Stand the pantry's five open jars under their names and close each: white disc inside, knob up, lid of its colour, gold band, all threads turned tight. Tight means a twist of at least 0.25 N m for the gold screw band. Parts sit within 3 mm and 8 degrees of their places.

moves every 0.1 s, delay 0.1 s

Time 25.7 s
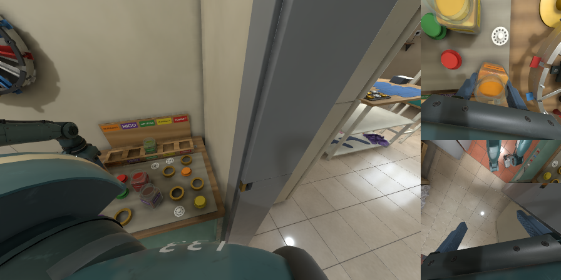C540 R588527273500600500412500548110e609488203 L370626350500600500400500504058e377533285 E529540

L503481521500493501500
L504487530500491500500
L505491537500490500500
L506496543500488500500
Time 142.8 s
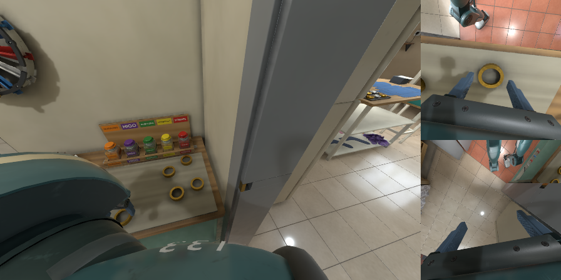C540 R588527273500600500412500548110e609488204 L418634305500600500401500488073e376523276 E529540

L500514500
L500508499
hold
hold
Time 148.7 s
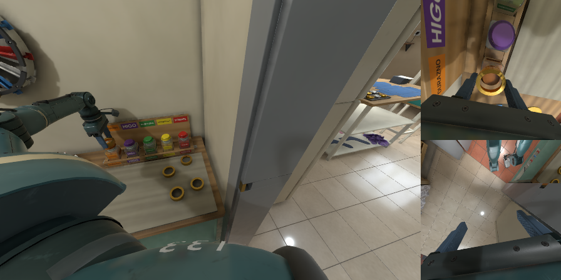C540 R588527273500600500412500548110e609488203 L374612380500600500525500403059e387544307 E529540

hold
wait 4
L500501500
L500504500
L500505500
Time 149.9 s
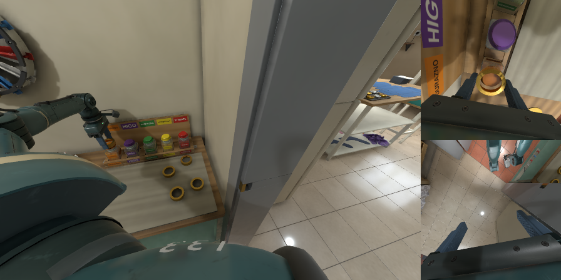C540 R588527273500600500412500548110e609488203 L374614380500600500525500403059e388545307 E529540

L500505500
L500506500
L500506500
L500505500
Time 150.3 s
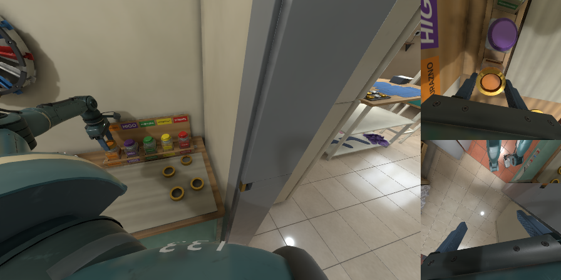C540 R588527273500600500412500548110e609488203 L374617380500600500525500403059e388545307 E529540

L500500500
hold
hold
hold
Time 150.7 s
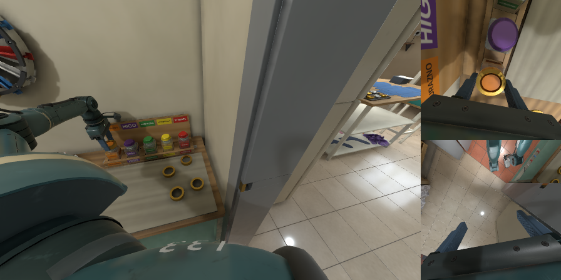C540 R588527273500600500412500548110e609488203 L374617380500600500525500403059e388545307 E529540

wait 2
L499489500
L499479500
L500484499
hold
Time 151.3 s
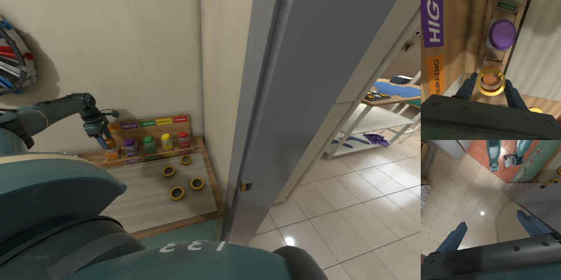C540 R588527273500600500412500548110e609488203 L374613379500600500525500403059e387544307 E529540

hold
hold
hold
hold
hold
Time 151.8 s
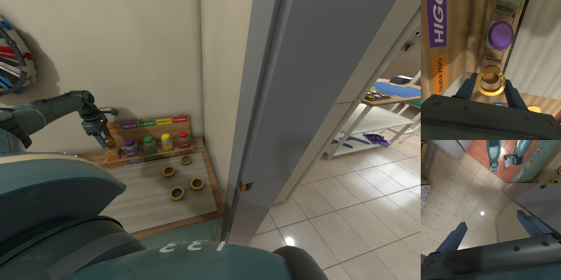C540 R588527273500600500412500548110e609488203 L374612379500600500525500403059e387544306 E529540

L500500501500500499500
L500501501501500497500
L500502500501500496500
L499504499
L500505500
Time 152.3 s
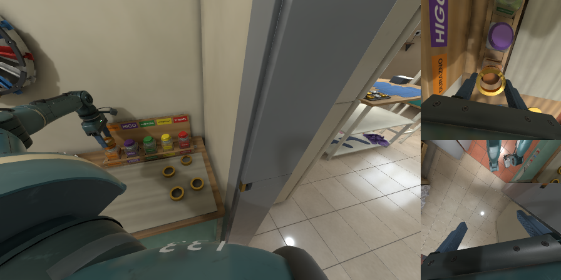C540 R588527273500600500412500548110e609488203 L374612380503600501525500403059e387544306 E529540

L500506500
L500506500
L500505500
L500505500
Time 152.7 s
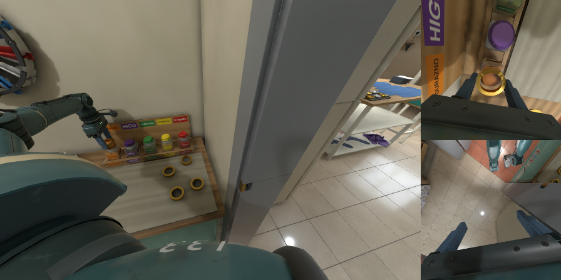C540 R588527273500600500412500548110e609488203 L374614379504600501525500403059e388545307 E529540

L500506500
L501506500
L501505500
L500500500
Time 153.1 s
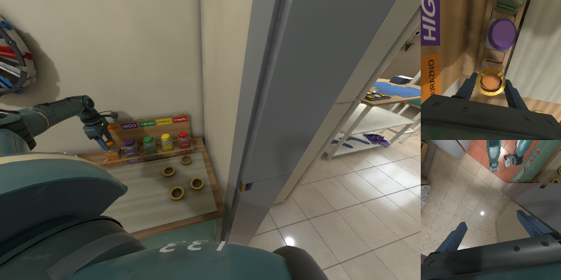C540 R588527273500600500412500548110e609488203 L374617379504600501525500403059e388545307 E529540

hold
hold
hold
hold
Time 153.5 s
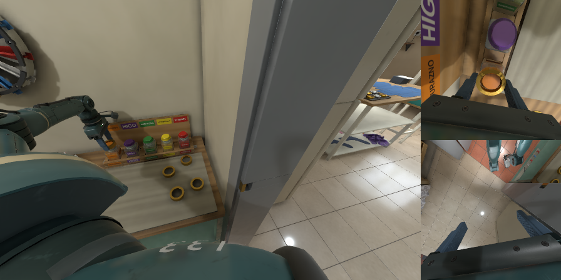C540 R588527273500600500412500548110e609488203 L374617379504600501525500403059e388545307 E529540

hold
L500491500
L500483500
L500487500
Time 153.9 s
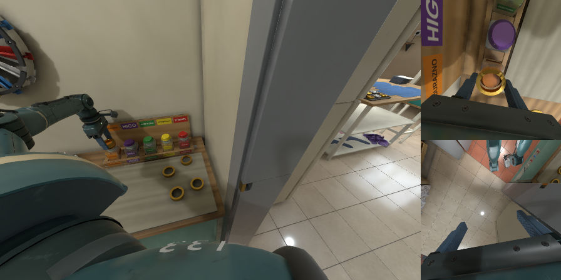C540 R588527273500600500412500548110e609488203 L374614379504600501525500403059e388545307 E529540

L500496500
hold
L500500500
hold
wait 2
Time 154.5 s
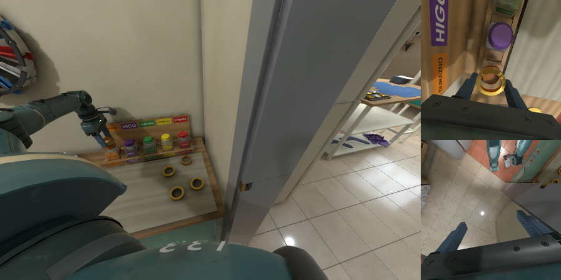C540 R588527273500600500412500548110e609488203 L374612379504600501525500403059e387544306 E529540

L500500500500500501500
L500501500499500503500
L500502500499500503500
L501504500
L501505500
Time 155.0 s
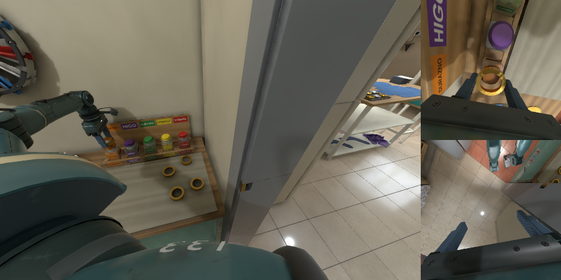C540 R588527273500600500412500548110e609488203 L374612379501600500525500403059e387544307 E529540

L500506500
L500506500
L500506500
L500506500
